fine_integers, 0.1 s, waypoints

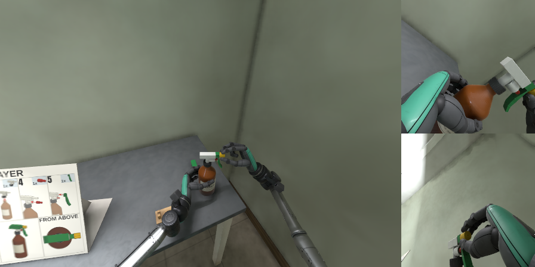R 493 -56 1080, -10 99 5, 51 0 86, 12, tips 15 32 125, 23 58 126, 6 61 126, -10 40 63, -21 39 57. L 489 12 967, 57 -82 -8, -82 -58 0, 66, tips 15 -4 125, 21 -85 125, 4 -85 125, -12 -86 122, -27 -82 109. Base. Camera 100 6 1444, 82 6 -56, 7 -100 0
49348,-5602,108028,-4100,-18531,-19041,1211,1525,3246,12465,2340,5843,12567,612,6071,12553,-974,4011,6346,-2108,3904,5724,48941,1219,96746,17181,-8922,15898,6579,1505,-445,12463,2109,-8501,12527,444,-8546,12537,-1243,-8555,12199,-2741,-8187,10861,0,0,0

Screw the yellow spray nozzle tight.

49412,-5618,108098,-5250,-17782,-18242,0,1534,4044,12239,2249,5347,12369,604,5670,12433,-979,4041,6134,-2016,3900,5601,48980,1217,96753,17122,-8982,15829,5125,1566,-4484,11767,2051,-6253,12226,465,-7356,12346,-1185,-7861,12144,-2743,-8160,10864,-10,-25,-10
